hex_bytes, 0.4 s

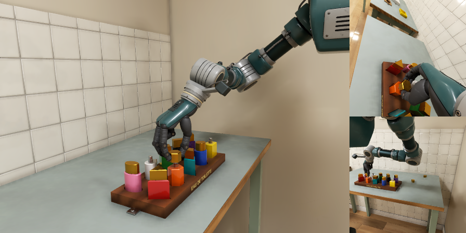R -7 212 621, -1 100 3, -91 0 -40, 23, tips 15 27 124, 24 65 126, 6 64 125, -10 43 56, -22 42 51. Base. Camera 316, 0 18 98, 100 3 0

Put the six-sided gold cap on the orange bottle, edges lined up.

80C7FB8AC7FD8017E3E987EF77F82980985782580181F81C800800800800800800800800800
